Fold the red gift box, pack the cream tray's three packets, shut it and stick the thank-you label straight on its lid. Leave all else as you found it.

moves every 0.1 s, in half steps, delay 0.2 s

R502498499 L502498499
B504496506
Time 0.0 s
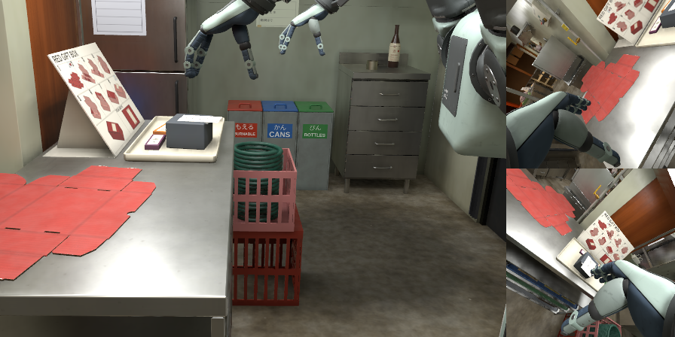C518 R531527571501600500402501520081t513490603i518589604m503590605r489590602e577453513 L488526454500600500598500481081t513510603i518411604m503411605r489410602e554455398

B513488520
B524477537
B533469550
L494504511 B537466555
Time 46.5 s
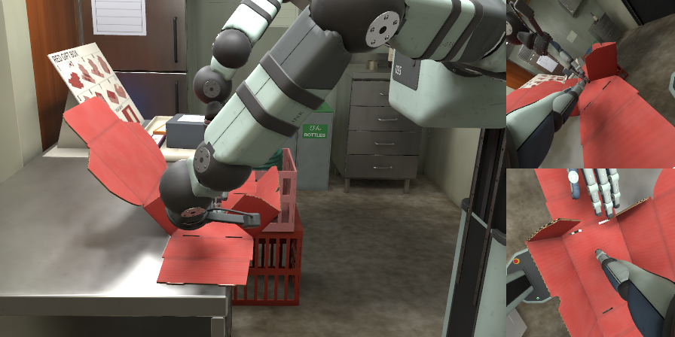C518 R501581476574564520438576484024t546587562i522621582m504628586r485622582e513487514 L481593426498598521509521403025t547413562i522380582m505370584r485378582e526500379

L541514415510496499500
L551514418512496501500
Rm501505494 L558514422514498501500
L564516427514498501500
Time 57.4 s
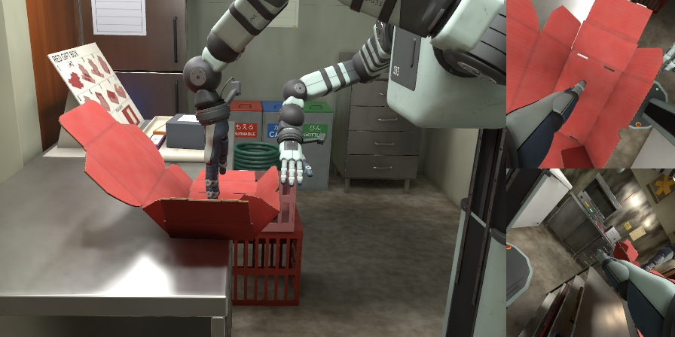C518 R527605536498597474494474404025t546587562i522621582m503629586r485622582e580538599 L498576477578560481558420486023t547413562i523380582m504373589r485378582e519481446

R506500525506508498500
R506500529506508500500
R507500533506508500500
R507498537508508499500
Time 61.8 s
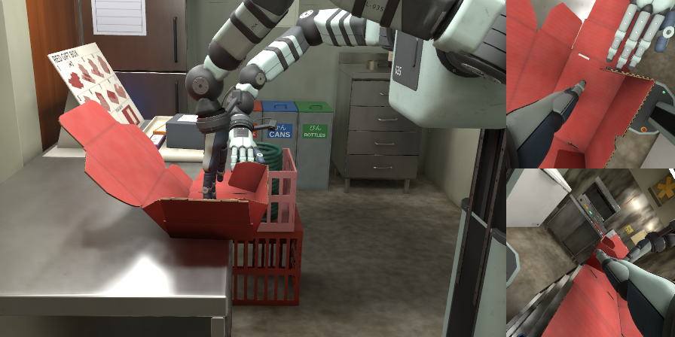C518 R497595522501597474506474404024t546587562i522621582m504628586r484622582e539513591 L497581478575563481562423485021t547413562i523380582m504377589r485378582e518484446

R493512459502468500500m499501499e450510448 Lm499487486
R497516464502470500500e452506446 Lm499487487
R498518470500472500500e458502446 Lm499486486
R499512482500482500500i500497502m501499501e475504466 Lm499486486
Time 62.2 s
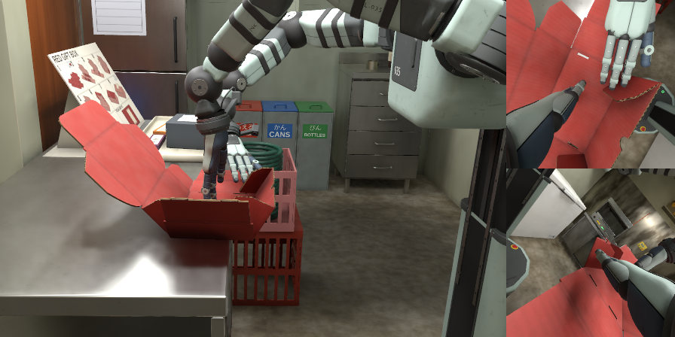C518 R494597514507597475529474408025t546587562i522621582m503629585r485622582e527514581 L497581477576563481561422485021t547413562i523380582m504377586r485378582e518485446

R500504496i501500499
R503492512502510500500i501499501 Lm499486485
R502484526502520502500i501501498 Lm498486485
R501480532500524500500 Lm498486484
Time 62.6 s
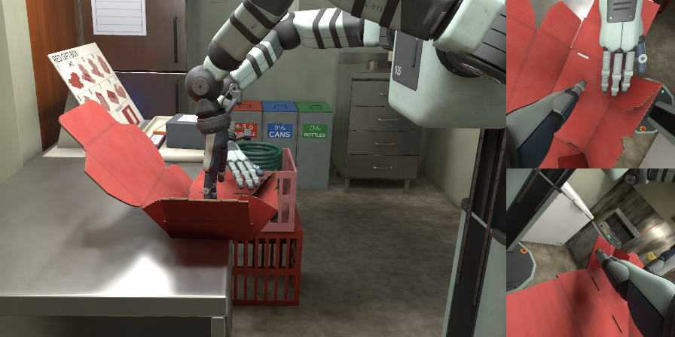C518 R495598511510597476538474411024t546587562i522620582m504629586r485622582e522515574 L497581477576563481561422485022t547413562i523380582m504376587r485378582e518484446

R501480536500526500500
R502488554504530500500 Lm499488484
R502496578506534500500i500500501 Lm499487484
R501500590508534499500 Lm499487483
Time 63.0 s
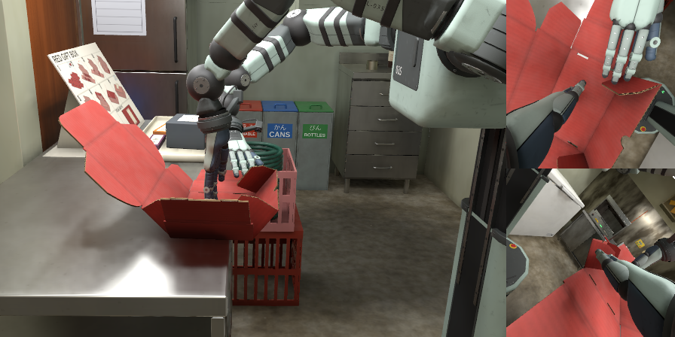C518 R495594519505597475520475405024t546587562i523620581m504628586r485622582e530513583 L497581478575563481561422485023t547413562i523380582m503375589r485378582e518484446

R499500590508534499500i500500501
R487502581506536500500
R470506568504534500500
R439514541502530500500
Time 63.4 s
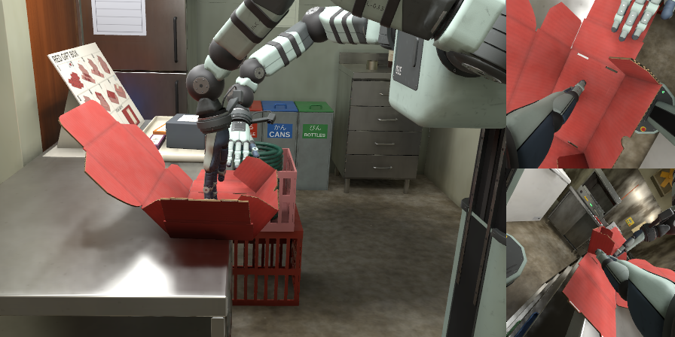C518 R494594541498598480491480402024t546587562i523620582m504628586r485622582e546511596 L497581478575563481561423485022t547413562i523380582m503375589r485378582e518484446

R413520515498526502500e466526479
R400522500496524502500e450534468
R400522492496520502500e445536459
R412518477496512502500
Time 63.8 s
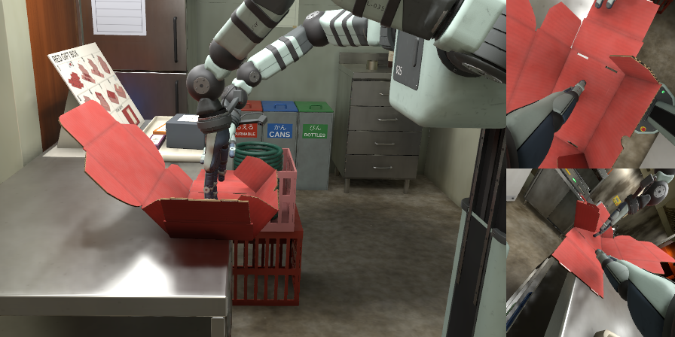C518 R478598547494598480471479407024t546587562i523620582m504628586r485622582e541516592 L497581477575563481561423485023t547413562i523380582m504375589r485378582e518484446

R431512460
R468502451500492502500 Lm499487484
R506494452504482500500
R534486471508480499500i500500499
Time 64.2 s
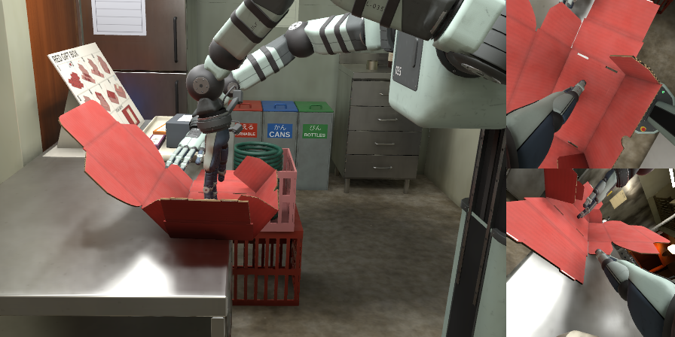C518 R464600541492597478467477409024t546587562i523620582m504628586r485622582e532520585 L497581477575563481561423485022t547413562i523380582m504375589r485378582e518484446

R551480488508480497500 Lm499485479
R555480492506482498500i501501499 Lm499485478
R551482484504484500500 Lm499485477
R542484473502488498500 Lm499485477
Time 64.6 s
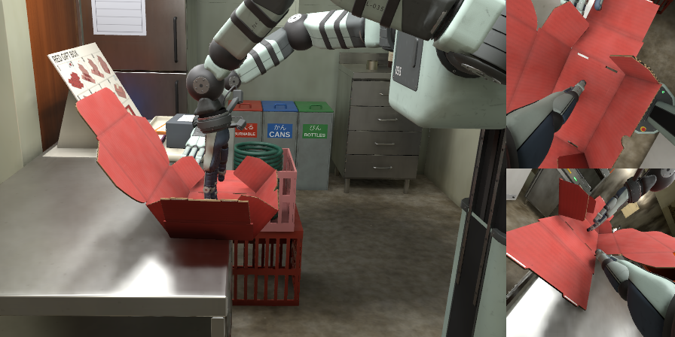C518 R472597536496598482480482404024t546587562i521620582m504628586r485622582e531516584 L497581477575563481561423485023t547413562i523380582m504375590r485378582e518484446

R533486463500494498500 Lm499485477
R518488453i502501498 Lm499485477
R504488448i500500499 Lm499485476
R494490449i499500500m501502498
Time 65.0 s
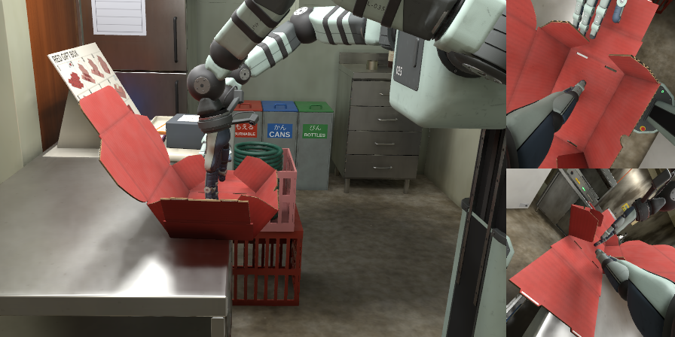C518 R482593528497599483487483402024t546587562i523621581m503628587r485622582e534511588 L498581477575563481561422485023t547413562i523380582m504373589r485378582e518484446

R490494451i499500501e485508485 Lm499485475
R486498451 Lm499485476
R485502457 Lm499485476
R490500473i500500499m500501499
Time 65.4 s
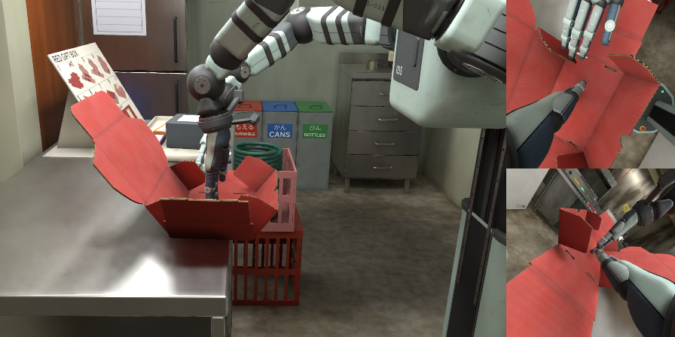C518 R481592519497599483487483402025t546587562i522621581m504629586r485622582e532512585 L498581477575563481561423485026t547413562i523380582m503367581r485378582e518484446

R500500496m499500500 Lm500498495
R515504535498500502500 Lm501500501
R528510570496502502500i500501499 Lm501502504
R531512587494502500500m500499501
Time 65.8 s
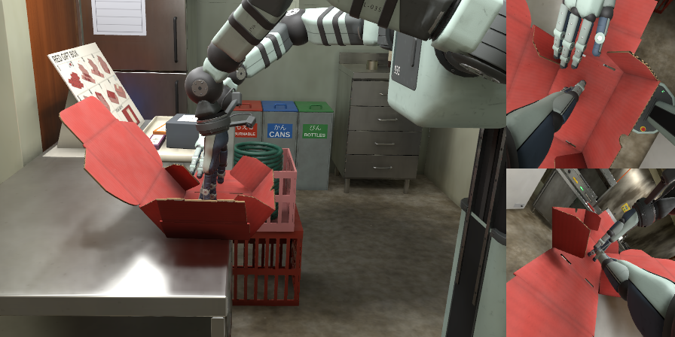C518 R479592515497598483487483402025t546587562i522620583m504630585r485622582e529512583 L497582477576563481561422485030t547413562i523380582m503359566r485378582e518484446

R533514587494502500500i501502498 Lm501504508
R533514585494502500500i501502498 L504508496499500492500m501504509
R533514585494504502500 Lm502506512
R539514583492504501500 Lm502505510
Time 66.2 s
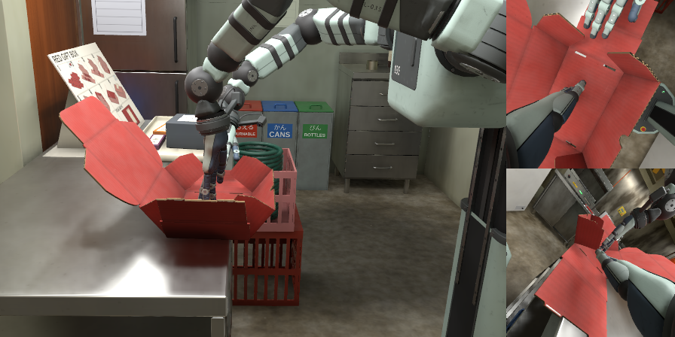C518 R486595534496598479486478403025t546587562i522621581m504629586r485622582e539512591 L497582477575563482561422485030t547413562i523380582m503360568r485378582e518484446

R548514580490502501500 Lm502508513
R554514575488502503500 Lm501509514
R559514571484504503500i500499500 Lm501507511
R563514571484504503500 Lm501509512
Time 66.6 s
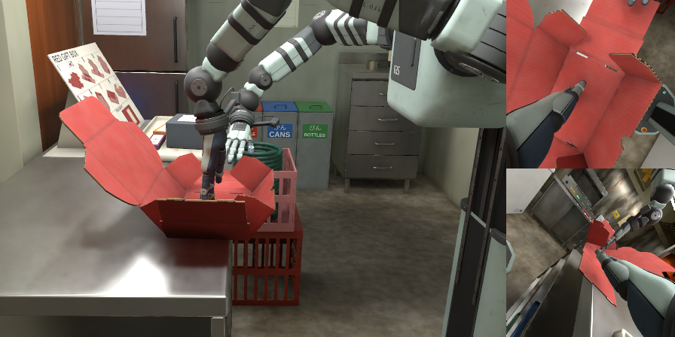C518 R495598552494596472484471406025t546587562i523622580m504629586r485622582e551513598 L496582478575564482562423485029t547413562i523380582m503363573r485378582e518484446

R559512565484504503500i499499501 Lm501510513
R537506539 Lm502512514
R513502511498500500500 Lm501511513
Lm501510511
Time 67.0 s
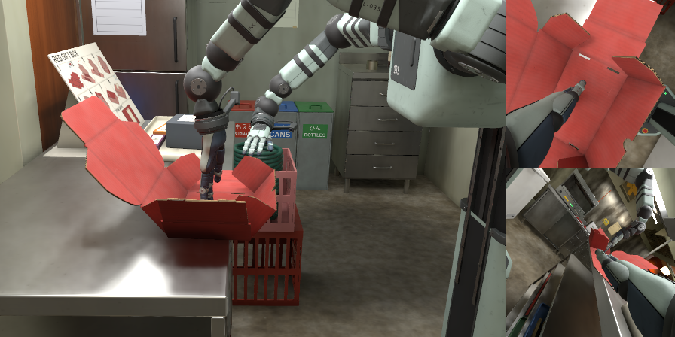C518 R507601567491592461482460410025t546587562i523621581m504629586r485622582e562515602 L496581478574564482563423485027t547413562i523380582m503366579r485378582e518484446

Lm501511511
R500498498 Lm501509508
Lm500512510
Lm500507505
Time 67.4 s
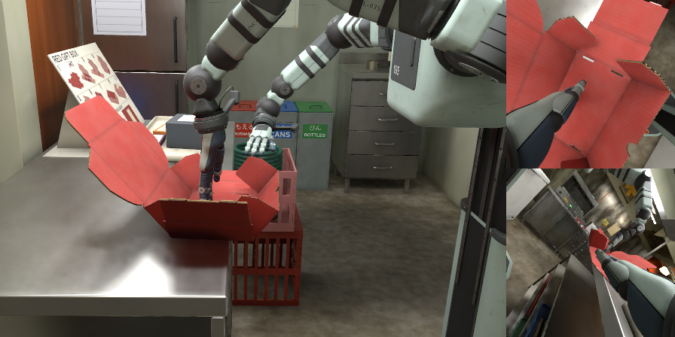C518 R508601567492591460482460410025t546587562i522621581m504629586r485622582e562515602 L495581478574565482563424485025t547413562i523380582m505371586r485378582e518484446

R500498498 Lm500511508
Lm500507505
Lm500508507
hold
